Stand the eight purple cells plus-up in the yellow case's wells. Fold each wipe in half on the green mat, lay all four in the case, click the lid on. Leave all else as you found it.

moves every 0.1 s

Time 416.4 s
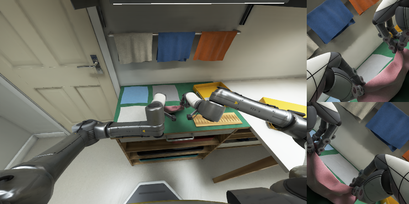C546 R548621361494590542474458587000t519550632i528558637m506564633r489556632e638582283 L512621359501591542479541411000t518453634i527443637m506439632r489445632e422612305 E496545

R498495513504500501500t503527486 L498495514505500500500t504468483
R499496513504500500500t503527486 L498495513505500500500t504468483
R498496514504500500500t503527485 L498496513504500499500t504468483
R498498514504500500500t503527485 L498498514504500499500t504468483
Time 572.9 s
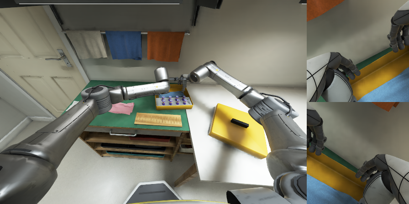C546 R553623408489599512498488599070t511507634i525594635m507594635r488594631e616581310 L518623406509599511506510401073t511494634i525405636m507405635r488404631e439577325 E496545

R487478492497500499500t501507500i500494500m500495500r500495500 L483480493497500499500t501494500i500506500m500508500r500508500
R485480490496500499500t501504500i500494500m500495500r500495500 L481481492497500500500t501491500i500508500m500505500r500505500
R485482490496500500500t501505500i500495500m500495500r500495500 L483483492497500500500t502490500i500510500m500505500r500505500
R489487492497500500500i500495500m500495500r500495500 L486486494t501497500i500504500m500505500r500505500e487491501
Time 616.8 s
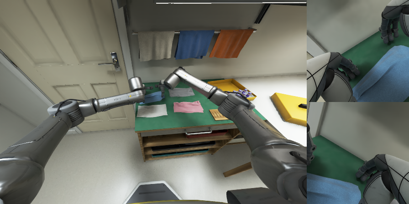C546 R516637410489599513495487599075t511505634i525597635m507596635r488597632e591588322 L482638397510599503509502400081t510499634i525402635m507402636r488402631e408589314 E496545

R500494499 L499495499
R500489499 L500491500t500497500
R499485498t500501500 L500487499
R500485494i500497500m500498500r500499500 L500486497t500499500i500502500m500502500r500501500
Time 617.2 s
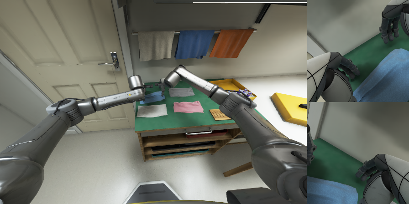C546 R516633409489599513495486599075t511505634i525597635m507596635r488597632e592586322 L482635396510599504509503400078t511496634i525402635m507402636r488402631e407588314 E496545

R500488486i500498500m500499500r500497500 L499488491501500500500t500497500i500503500m500503500r500503500e495494500
R499492477t500509500i500494500m500497500r500495500e508503495 L498490485502500500500t500495500m500501500r500505500
R499496472t500501500i500498500m500499500r500499500e510506493 L497493479502500501500t501484499i500508500m500504499r500505500
R499498470499500500500t500503500i500496500m500496500r500498500e510506493 L497497475502500500500t500499500i500503500m500503500r500501500
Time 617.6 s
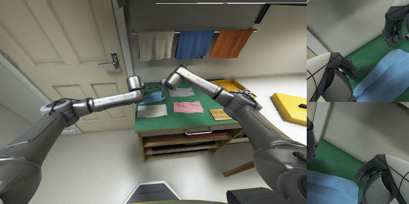C546 R516630400489598514495486599068t512509634i525592635m507594635r488593632e596586320 L481631390510599507509506401062t513486634i525409635m507406635r488407631e403587313 E496545

R499499470t501504500i500496500m500495500r500496500 L497498475502500500500t500501500i500504500m500505500r500503500
R499500471t501504500i500495500m500495500 L497498475502500500500t500500501i500504500m500505500r500505500
R499500471t501504500i500496500m500495500r500495500 L497498474502500501500t501496500i500505500m500505500
R499499470t501504500i500496500m500495500r500495500 L498498474502500501500t501495500i500505500m500505500r500505500
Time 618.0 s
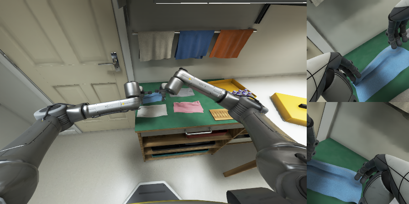C546 R516630388489598513495486599057t512513634i525586635m507587635r488588632e601588317 L480631380510599510509509401057t513486634i525414635m507412635r488412631e398590309 E496545

R500499470t501504500i500496500m500495500r500495500 L498499474502500500500t501496500i500505500m500505500r500505500
R500499471t501504500i500495500m500495500r500495500 L497499476502500500500t501496500i500505500m500505500r500505500e490503492
R499501471498500500500t501504500i500495500m500495500r500495500e505506494 L497502479t501496500i500504500m500505500r500505500
R499503473t501504500e504508494 L499506484t501496500i500503500m500504500r500504500
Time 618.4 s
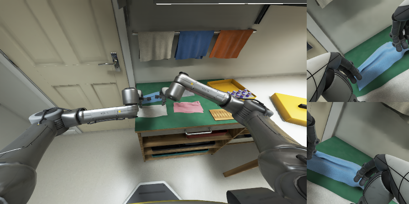C546 R516631376488599512495487599046t513519634i525580635m507581635r489581632e605589314 L479631371510599513509512401046t513481634i525419635m507419635r488418632e394592306 E496545

R500507479t500501500i500500501m499500500 L500510488500500500500t500499500i500501500m499500500
R500509487t500509499i500495500m500497500 L500510493t501491498i500506499m500502499
R500510493t500501500i500499500m500499500 L500509496t500499500i500501500m500501500
R500509496t500502500i500499500 L500506498t500497500i500501500
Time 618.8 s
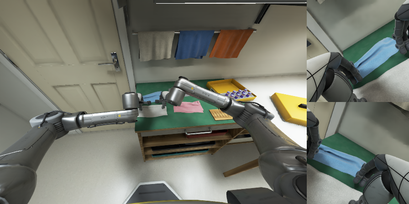C546 R516634372488599512495488599039t514523634i525578635m506579635r489580632e606592312 L479635369510599513509512401039t514477634i525423635m507420635r488420632e393595304 E496545

R500507497t500498500i500502500m500501500 L500504499t500502501i500497501
R500505498t500499500 L500504499i500498500
R500505498i500501500 L500504498
R500505499 L500504498
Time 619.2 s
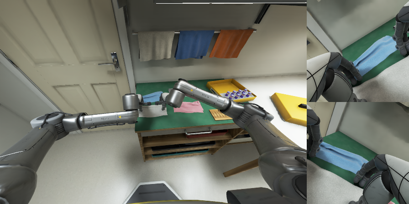C546 R516637371489599511495488599041t514522634i525579636m506580635r489580632e606593311 L479637369510599513509512401041t514478634i525421635m507420635r488420632e393596303 E496545

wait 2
Lt500501500
hold
R500500499t500500501
R500500496501500500500 L500500497501500500500
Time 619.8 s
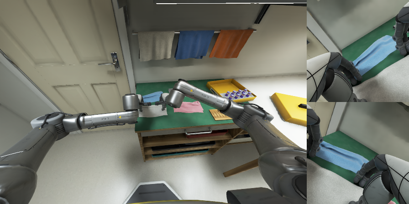C546 R516637371489599511495488599041t514522634i525579636m506580635r489580632e606593311 L479638369510599513509512401041t514478634i525420635m507420635r488420632e394597303 E496545

R500500494 L500500494
R500500492502500500500 L500500492502500501500t500502500
R500500491t499497500 L501499492
R500500491502500500500t499496500 L501499492t499503500
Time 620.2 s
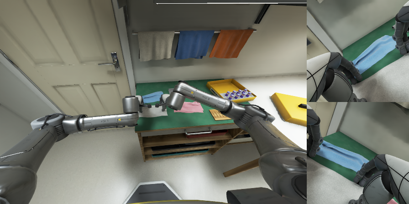C546 R516637369489598513495486599039t514524634i525579636m506580635r489580632e607594310 L479637366509599515509514401040t514477634i525420635m507420635r488420632e393598302 E496545

R500500492t499495500 L501499492502500500500
R500500492501500500500 L500499492t499503501
R500499492501500500500t499495500 L500500492
R500499492502500500500 L500500492501500500500
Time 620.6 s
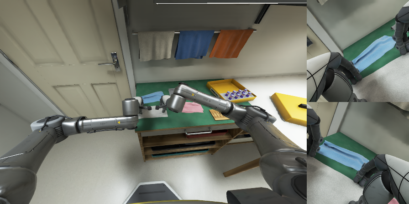C546 R516637366489598515495484599041t514522634i525579636m506580635r489580632e608594309 L479637363509598517509516402041t514477634i525420635m507420635r488420632e393599301 E496545

R500500492t499496500 L501500492502500500500
R500500491502500500500 L500500492e498500498
R500500491t499497501 L500500492501500500500
R501500492501500500500 L500500493502501500500t499504500
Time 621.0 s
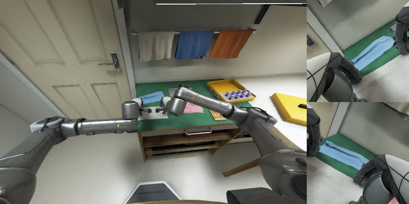C546 R516637363489598517495482598041t514522634i525579636m506580635r489580632e609595308 L479637360509598519509518402041t514477634i525420635m507420635r488420632e392600300 E496545

R500499493501500500500 L501500493
R500497496500500500500 L500498496500500500500
R500495498499500500500t499496500e499501501 L500495499498499500500t499504500
R500493501498500500500 L500493501498500500500
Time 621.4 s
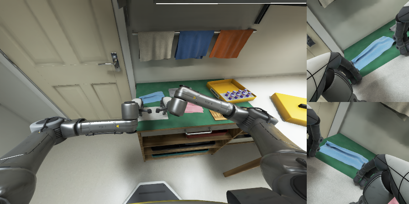C546 R516636362488598517495483598044t513519635i525579636m506580635r489580632e609595308 L480636359509598518509517402044t513481634i525420635m507420635r488420632e392600300 E496545

R499493502498500500500t500501500 L500492502498500500500t500499500
R499495506497500499500t500503500 L499495505497500500500t500497500
R499498509495500499500 L499498509495500500500
R499500511495500500500 L499500512495500500500
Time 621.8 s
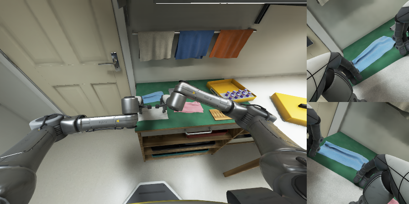C546 R516635365489599511495488599042t514521635i525579636m506580635r489580632e608593310 L479635362509599512509512401042t514479634i525420635m507420635r488420632e393598302 E496545

R499500512495500500500 L499500512495500499500
R499499512495500500500 L499499512495500499500e502491506
R499498511496500500500 L498499511496500499500e502489507
R499499506498500500500 L499499506498500500500e502495504
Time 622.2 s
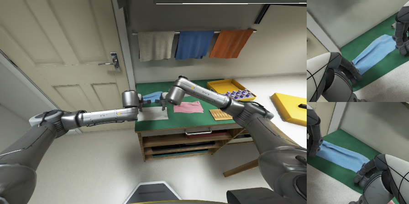C546 R516635370489599505495495600042t514521635i525579636m506580635r489580632e606591312 L479635367510599506509505401042t514479634i525420635m507420635r488420632e393594304 E496545

R500499501499500500500 Le501500501
R500499499 L500499499500500500500
hold
hold
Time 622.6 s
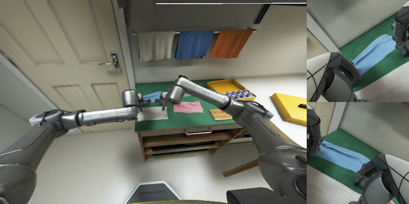C546 R516635370489599504495495600042t514521635i525579636m506580635r489580632e606591313 L479635367510599506509505400042t514479634i525420635m507420635r488420632e394594305 E496545

R500503500 L500503500
R501506500 L500506500
R501507500 L500506499
R500505499 L501504499
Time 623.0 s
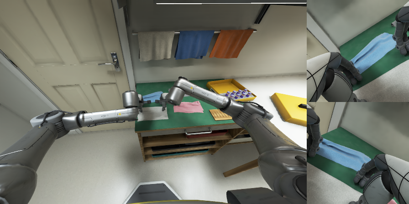C546 R516638370489599504495495600042t514521635i525579636m506580635r489580632e606592312 L479638367510599506509505400042t514479634i525420635m507420635r488420632e394595304 E496545

R500503499 L501503499
R500502499t500503500i500498500m500498500r500498500 L500502499t500498500i500501500m500501500r500502500
R500501498t500504499m500499500r500495500 L500501498t500496499r500505500
R500501497501500500500t501511498i499494499m500498499r500494500 L500501497501500500500t501489498i500505499m500503499r500506500
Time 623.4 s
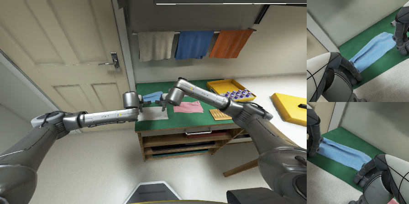C546 R516638370489599504495495600038t514524634i525577636m506578635r489577632e606593312 L479638367510599506509505400039t514476634i525421635m507421635r488423632e394596304 E496545

R500501497t501503500i500498500m500498500r500498500 L500501497t500497500i500502500m500502500r500502500
R500500497501500500500t500504500i500497500r500498500 L499500497501500500500t500499500m500501500r500502500
R500500496501500500500t501513497i500492498m500496499r500496500 L499500496501500500500t500490498i499506499m500503499r500503500
R501500496t500500501i500498500m500498500r500497500 L500500496t500501500i500502500m500502500
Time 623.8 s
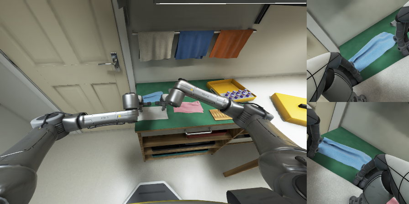C546 R516639369489599505495494600022t516534632i525570634m506575634r489573632e606593312 L479639366510599507509506401026t516468633i524427634m507425634r488427631e394596303 E496545

R501500496501500500500t500499501i500499501m500496501 L500500496501500500500t500500501i500503500m500504500
R500499497501500500500t499497502i500500501m500497501r500498500 L500499497t500501502i501502501m500503501r500502500
R500500496501500500500i500497500m500495500 L500500496501500500500m500504500r500502500
R500500496501500500500t500507498i500494498m500497499r500495500 L500500496t500499501i500504500m500504500r500504500
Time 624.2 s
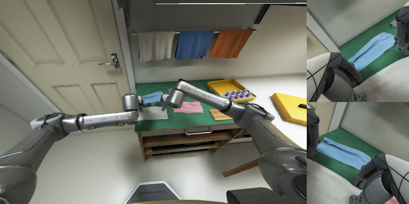C546 R516638368489599507495493600019t516534634i525569635m506570635r489570632e607593311 L479638365510599508509507401021t516466634i525429635m506429635r488429631e393597303 E496545

R500501496501500500500t502520493i499487496m500494498r500494500 L500500496501500500500i500504500m500504500
R500500496t503530487i498482493m500491496 L500501497t500495499i499504499m500501500r500504500
R500499496501500500500t502523489i498487495 L500501496501500500500t501483494i499511497m500505498r500504500
R500499497t501517492i498489496r500498500 L500501496t503472488i498516494m500508497r500504500
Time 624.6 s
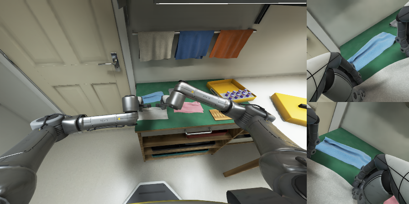C546 R516639367489599508495492600000t519549629i524562633m506562631r489565632e607593310 L479639364510599509508508401002t518454631i524438633m506434634r489435632e393598302 E496545

R500500497501500500500t501516492i498488496m500498500 L500500497501500500500t502475488i498514494m500508497
R500499497501500500500t501516492i499486495m500498500r500498500 L500500497t501481491i498512495m500505498r500502500
R500500496t501517492i499485495m500497500r500498500 L500500496501500500500t501481491i498513495
R500500496501500500500t501518492m500496500r500497500 L500500496t501481491i498514495m500503499r500502500
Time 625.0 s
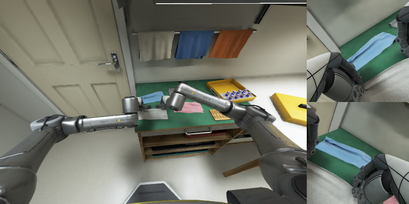C546 R517639366489599509495491599000t519550629i525561634m507561632r489563632e608594310 L479639363510599510509509401000t519451630i524437634m507438632r489437632e393599302 E496545

R500500496t501518491i497485494 L499500496501500500500t501481490i498515494m499504499r500502500
R501500497501500500500t501519491i497484494m499495499r500497499 Lt501480490i498516494m499505499r500502500
Rt501519491i497483494r500498500 L500499497501500501500t501480490
R500500498t501519490r500498500 Lt501480490i498517494r500501500
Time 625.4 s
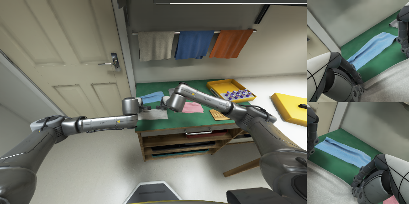C546 R517639365489599510495489599000t519550630i526561635m506559633r489559631e608594309 L479639362509599511509511401000t519451630i524437634m506440633r489439632e393599301 E496545

Rt502521490i496482493m500495498r500498500 Lt502480490r500501500
Rt502521490m500494498r500498500 Lt502479489i498518493m500505498r500501500
Rt502522489 Lt502479489r500501500
Rt502522489i496481492m500494498r500498500 Lt502479489r500501500
R500499499t502522489 Lt502478489
R500498499t502522489 L500499499t502478489
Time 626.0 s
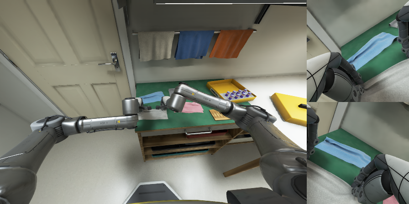C546 R517639365489599510495489599000t519550631i524561635m506559634r489556631e608594309 L479639362509599511509511401000t519451631i524437635m506440633r489441632e393599301 E496545

R500497499t502523488m500493497r500499500 L500497499t502478489m500505498
R500496499t502523488i497480491 L500496499t502478489r500501500
R500495499t502523488e499502500 L499495499t502478489i498519493m500506498
R500492499t502523488 L499492499t502478489e499494503
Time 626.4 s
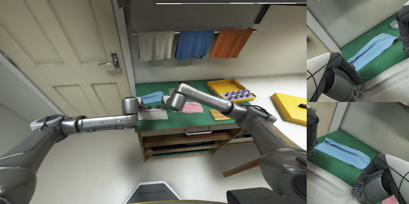C546 R517637365489599510495489599000t519550631i520563636m506557633r489555632e608594310 L479637362509599511508511401000t519451631i524437635m506440633r489442632e393598301 E496545

R500489499t502524488 L499489499t502478489e499492504
R500486500t502524488 L499487500t502477488i498519492m500506497r500501500e499492504
R500485500t502524488 L500486500t502476488e501493505
R500480500t502524488 L500481500t502477488r500501500e500490506
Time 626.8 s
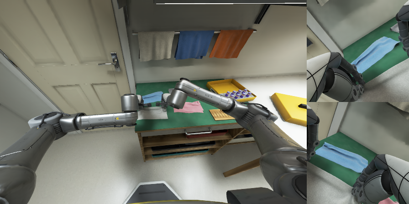C546 R517632365489599510495489599000t519550632i519563636m506557633r489555632e608592311 L480632362509599511508511401000t519450631i527439635m506440634r489443632e392596303 E496545

R500476500t502524488i502477491 L499476500t502477488m500507497r500501500
R500474500t502524487 L499473501t502477488
R500473501t502524487r500499500 L500472501t502477488
R501473502t502524487i501477490m500494497 L500473502t502477488
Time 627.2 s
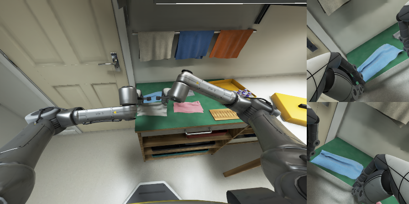C546 R517621366489599510495489599000t519550632i520563636m506557633r489555632e608586313 L479622363509599511508511401000t519450631i527439635m506440634r489443632e392591306 E496545

R502474504t502524487 L501474503t502477488
R503475506t502524487 L503474506t502477488e504482511
R505476508t502524487 L505475508t502477488
R505479508t502524487 L504479508t502477488
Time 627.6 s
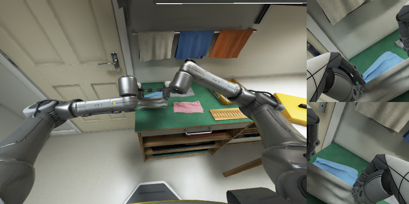C546 R518611368489599510495489599000t519550632i519563636m506557633r489554632e609580316 L481611366509599511509511401000t519450631i527439635m506440634r489443632e394584310 E496545

R504485506t502524487e500495502 L503484505t502477488
R502491503t502524487 L501491502t502477488
Rt502524487 Lt502477488
Rt502524487 Lt502477488
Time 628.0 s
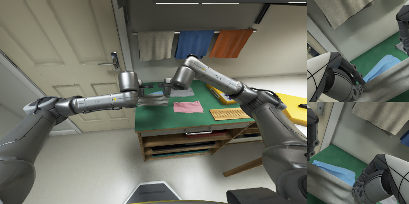C546 R519608370489599510495490599000t519550632i519563636m506557633r489554632e609578316 L481608367509599511508510401000t519450631i527439635m506440634r489443632e395581312 E496545

Rt502524487 Lt502477488
Rt502524487 Lt502477488
Rt502524487 Lt502477488
Rt502524487 Lt502477488
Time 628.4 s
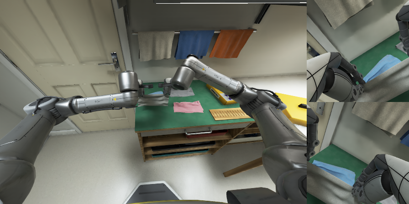C546 R519608370489599510495490599000t519550632i519563636m506557633r489554632e609578316 L481608367509599511508511401000t519450631i527439635m506440634r489443632e395581312 E496545

Rt502524487 Lt502477488
Rt502524487 Lt502477488
Rt502524487 Lt502477488
Rt502524487 Lt502477488
